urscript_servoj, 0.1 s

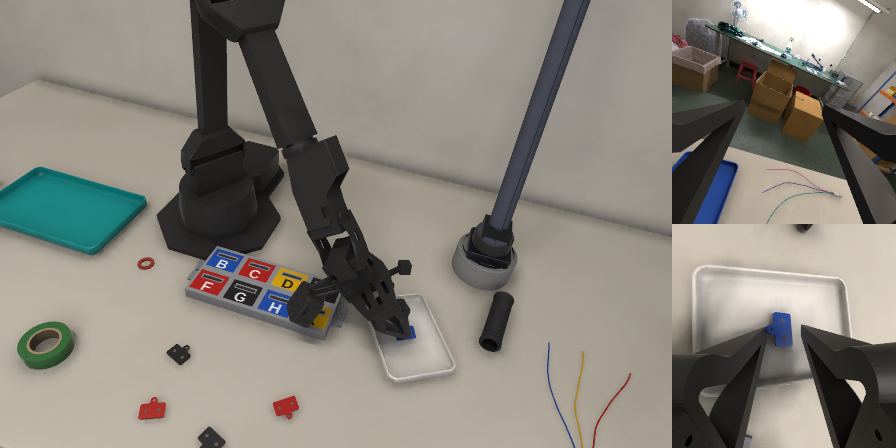R joints 60 5 135 65 21 57, 193 -111 24, -4 58 -81, 83 47 29, 29. L joints -2 -51 154 -27 -6 -134, 357 472 267, 99 -1 -13, 4 -94 33, 66. Camera 624 -124 565, -74 -17 -65, -30 95 9
servoj([1.0410, 0.0953, 2.3551, 1.1415, 0.3686, 0.9923]) # right
rq_move(143) # right
servoj([-0.0423, -0.8947, 2.6957, -0.4776, -0.1090, -2.3338]) # left
rq_move(0) # left

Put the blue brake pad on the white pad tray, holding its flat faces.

servoj([1.0410, 0.0829, 2.3551, 1.0973, 0.3809, 1.0392]) # right
rq_move(73) # right
